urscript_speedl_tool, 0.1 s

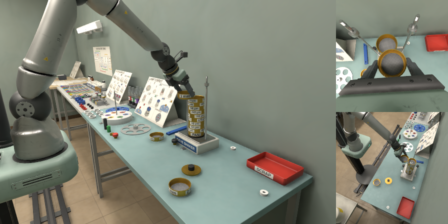R 73 210 985, 47 82 33, 57 0 -82, 79. Base. Camera 500, -1 29 96, 100 3 0

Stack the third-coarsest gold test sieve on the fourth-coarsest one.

speedl(in_tool([0.167, -0.032, 0.085, -0.02, -0.03, -0.04]), a=5)
rq_move(96)
set_base([0.000, 0.000, 0.00])
